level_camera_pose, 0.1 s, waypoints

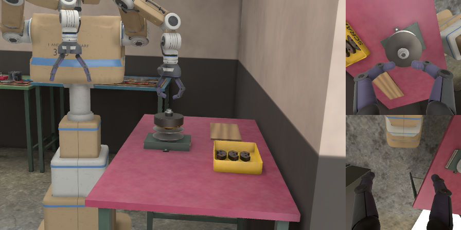R -407 233 1556, 0 100 0, 100 0 9, 126, tips 0 -74 146, 0 74 147. L -5 309 1571, 0 100 -1, -88 0 48, 32, tips 0 25 130, 0 -24 131. Base. Camera 513, 1 23 97, 100 -3 0
R398558639500600500600500509126t500500500i500500500 L499577643500600499412500548032t500500500i500500500 B500500500

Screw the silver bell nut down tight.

L499572643500600500412500548033 B499500500
